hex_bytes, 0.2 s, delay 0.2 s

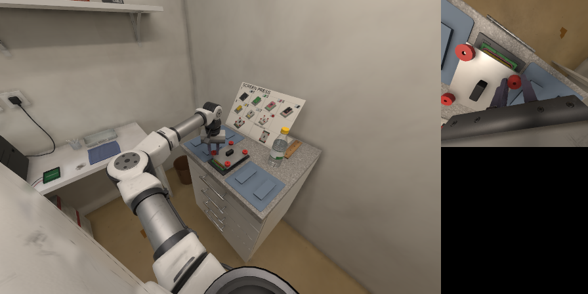R -34 494 553, 0 100 0, -100 0 1, 27. Base. Camera 556, 0 64 77, 100 0 0

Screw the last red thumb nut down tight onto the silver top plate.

8008018008167FF5BE9F0800800800
